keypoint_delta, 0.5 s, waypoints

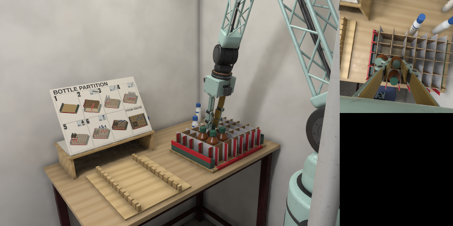R 191 456 1206, -12 98 15, 78 0 62, 38. Camera 620, -1 31 95, 100 4 0

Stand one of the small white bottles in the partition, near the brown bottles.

R502483497496500498503500504
